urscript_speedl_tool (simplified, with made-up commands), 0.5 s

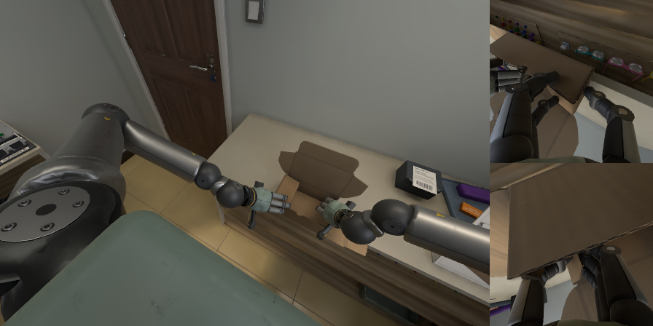R 313 618 290, 16 80 58, -76 -28 59, 0, tips 0 -6 141, 23 10 147, 0 7 147, -23 5 147. L 111 590 310, 65 71 28, -72 46 52, 64, tips 0 29 145, 23 -27 146, 0 -52 146, -23 -27 147. Base. Head 30 50. Camera 1447, 0 77 64, 100 0 0

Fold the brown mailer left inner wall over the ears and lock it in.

right: speedl(in_tool([0.000, 0.000, 0.000, 0.00, 0.00, 0.00]), a=5)
right: rq_move(255)
right: set_thumb([0.000, 0.000, 0.000])
right: set_index([0.000, 0.000, 0.000])
right: set_middle([0.000, 0.000, 0.000])
right: set_ring([0.000, 0.000, 0.000])
left: speedl(in_tool([-0.004, 0.006, 0.008, -0.12, 0.62, -0.12]), a=5)
left: rq_move(170)
left: set_thumb([0.000, 0.000, 0.000])
left: set_index([0.000, 0.000, 0.000])
left: set_middle([0.000, 0.036, 0.000])
left: set_ring([0.000, 0.000, 0.000])
set_base([0.000, 0.000, 0.000])
set_head([0.00, 0.00])
